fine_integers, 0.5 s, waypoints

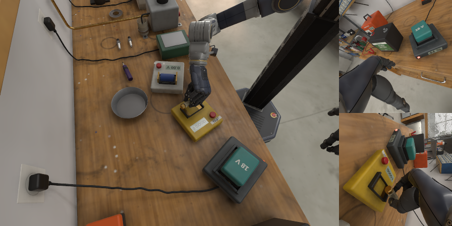R 558 -350 84, 52 -27 -81, 46 89 0, 6, tips 15 31 124, 16 59 125, 7 45 63, -10 43 56, -22 42 51. L 496 56 173, 0 0 -100, -100 0 0, 96, tips 15 12 123, 21 -106 124, 4 -106 125, -13 -107 122, -28 -104 102. Camera 873 -252 627, -39 -23 -89, -49 87 -1
55831,-34975,8356,5927,24577,-1946,597,1529,3097,12407,1617,5936,12508,687,4451,6308,-1035,4317,5576,-2181,4160,5088,49617,5604,17255,22219,-22199,-53,9600,1502,1198,12309,2111,-10565,12424,399,-10619,12530,-1255,-10691,12154,-2815,-10436,10223

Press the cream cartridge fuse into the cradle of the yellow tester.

55201,-33499,7850,5629,24710,-1789,0,1613,4243,12051,1793,4722,12099,684,4451,6296,-1060,4354,5548,-2142,4156,5089,49628,5577,17257,22224,-22201,-29,9600,1502,1197,12309,2111,-10564,12424,399,-10617,12531,-1255,-10691,12154,-2815,-10435,10223
